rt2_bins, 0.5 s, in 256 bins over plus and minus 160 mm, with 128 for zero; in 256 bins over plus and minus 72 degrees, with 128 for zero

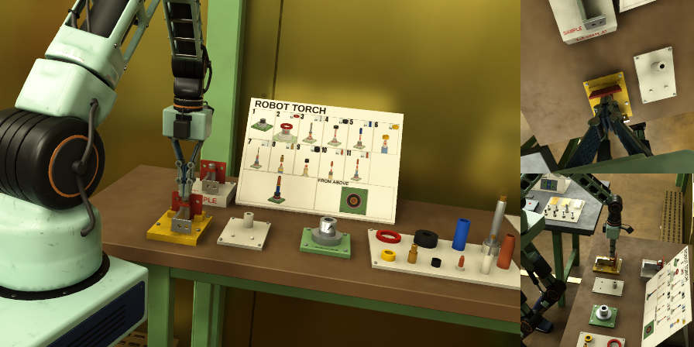R 520 110 96, 1 0 -100, 26 -96 0, 0. Camera -369 -448 472, 88 37 -30, 41 -91 9

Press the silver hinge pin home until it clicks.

0 128 128 123 128 128 128 255
